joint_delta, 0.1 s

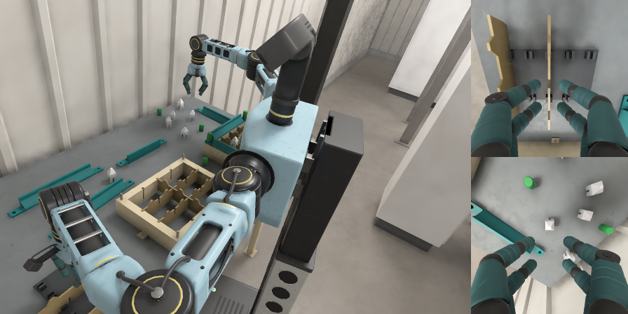R joints 106 61 -113 50 102 -88 -37, 518 -554 152, 0 0 -100, 91 42 0, 38, tips 19 -27 131, 19 27 131, -19 27 131, -19 -27 131. L joints 79 93 -86 123 -93 84 17, 364 384 89, 0 0 -100, 97 -24 0, 22, tips 19 19 131, 19 -19 131, -19 -19 131, -19 19 131. Torso joints 704. Base. Camera -6 696 760, 17 -80 -57, -93 -32 17

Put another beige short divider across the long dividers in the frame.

R500500500500500500500501i500500500m500500500r500500500 L468493476492469451503491t500495500i500505500m500505500r500495500 B500500500
